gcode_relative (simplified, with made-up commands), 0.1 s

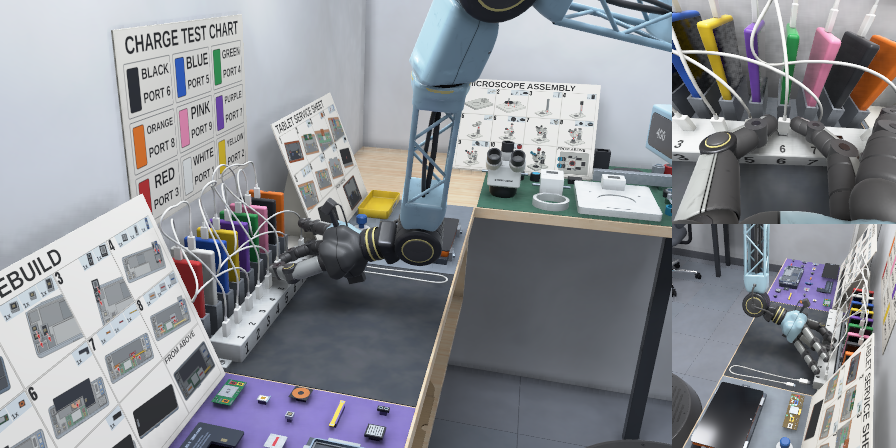R 825 -51 63, 91 -23 -35, -23 -97 6, 16, tips 0 -21 175, 30 123 158, 0 19 177, -30 123 158. Base. Camera 640 1054 574, 7 -93 -36, -100 -8 1

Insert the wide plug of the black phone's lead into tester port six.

G91 G1 X0.0 Y0.0 Z0.0 A0.0 B0.0 C0.0 S22.3
M100 (thumb) 0.0 0.9 -0.3
M100 (middle) 0.0 -1.2 -0.4
